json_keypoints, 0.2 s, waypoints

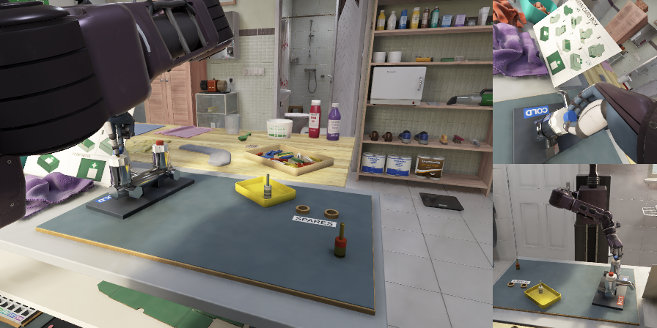R 515 132 963, 0 0 -100, 86 51 0, 15, tips 13 24 104, 20 52 105, 6 52 105, -9 36 47, -18 35 43. Base. Camera -114 -383 1155, 92 26 -30, 27 -96 -1
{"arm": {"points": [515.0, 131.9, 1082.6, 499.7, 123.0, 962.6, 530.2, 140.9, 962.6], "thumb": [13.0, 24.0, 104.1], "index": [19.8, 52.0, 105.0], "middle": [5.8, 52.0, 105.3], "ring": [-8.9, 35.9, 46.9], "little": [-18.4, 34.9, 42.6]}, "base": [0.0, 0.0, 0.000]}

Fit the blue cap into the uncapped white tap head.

{"arm": {"points": [515.9, 131.4, 1075.1, 507.1, 126.2, 955.1, 524.7, 136.5, 955.1], "thumb": [13.7, 35.3, 100.6], "index": [19.0, 46.9, 103.5], "middle": [5.4, 45.9, 103.1], "ring": [-9.1, 36.2, 46.6], "little": [-18.1, 34.9, 42.6]}, "base": [0.2, 0.1, 0.000]}
